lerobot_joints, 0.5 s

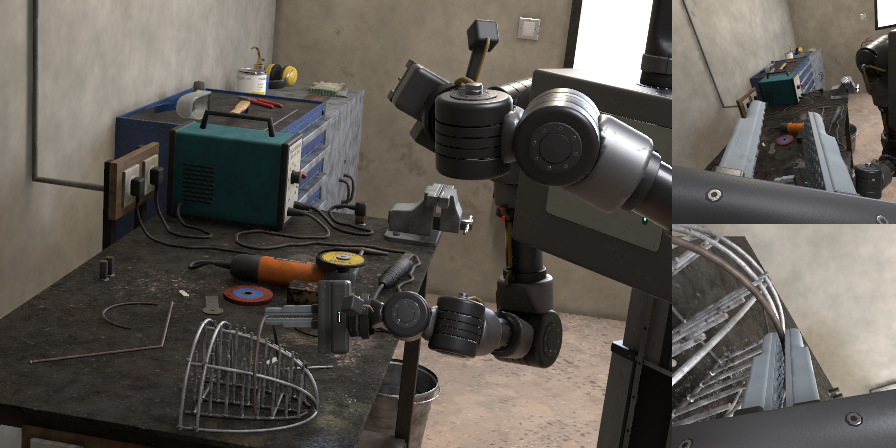R joints -11 -6 -20 123 61 -12 -99, 458 -337 139, 76 -63 -12, -10 -31 95, 4. L joints 88 34 -64 81 -31 68 -123, 528 70 563, -44 -90 4, -82 38 -43, 30. Torso joints 778. Camera 1280 993 728, -55 -79 -27, -83 55 8
{"right_j1.pos": -10.7, "right_j2.pos": -5.6, "right_j3.pos": -20.0, "right_j4.pos": 123.4, "right_j5.pos": 60.9, "right_j6.pos": -12.2, "right_j7.pos": -98.7, "right_grip.pos": 4, "left_j1.pos": 88.4, "left_j2.pos": 33.6, "left_j3.pos": -63.9, "left_j4.pos": 81.3, "left_j5.pos": -30.5, "left_j6.pos": 67.7, "left_j7.pos": -122.8, "left_grip.pos": 28, "t1.pos": 778.2}

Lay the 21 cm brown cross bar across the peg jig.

{"right_j1.pos": -11.1, "right_j2.pos": -5.0, "right_j3.pos": -19.8, "right_j4.pos": 121.5, "right_j5.pos": 60.4, "right_j6.pos": -11.4, "right_j7.pos": -96.3, "right_grip.pos": 0, "left_j1.pos": 88.4, "left_j2.pos": 33.6, "left_j3.pos": -63.9, "left_j4.pos": 81.4, "left_j5.pos": -30.5, "left_j6.pos": 67.7, "left_j7.pos": -122.8, "left_grip.pos": 28, "t1.pos": 778.3}
